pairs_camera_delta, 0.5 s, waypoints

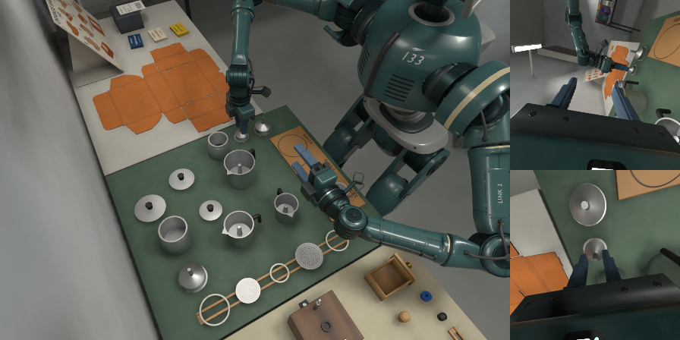R -45 -144 1132, 0 58 82, 48 71 -51, 27. L 110 -31 858, -49 -71 50, 0 58 82, 64. Base. Camera 1674, 0 -58 -82

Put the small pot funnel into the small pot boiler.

R: position x=+0 y=+0 z=+0 grip=-27 | L: position x=+0 y=+0 z=+0 | base forward=+0 left=+0 turn_left=+0.0
